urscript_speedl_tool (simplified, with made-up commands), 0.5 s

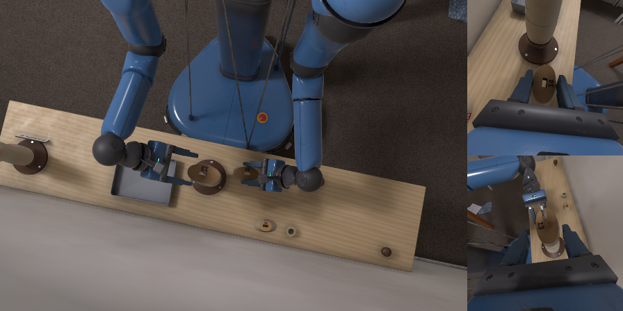R -117 1116 62, 75 64 -16, -21 0 -98, 64. L 44 1321 58, -73 67 9, 12 -1 99, 46. Base. Camera 1389, 0 100 9, 100 0 0

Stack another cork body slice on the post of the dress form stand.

right: speedl(in_tool([-0.121, -0.120, 0.008, -0.15, 0.03, 0.30]), a=5)
right: rq_move(120)
left: speedl(in_tool([0.144, -0.133, -0.049, 0.26, -0.24, -0.27]), a=5)
left: rq_move(192)
set_base([0.000, 0.000, 0.000])
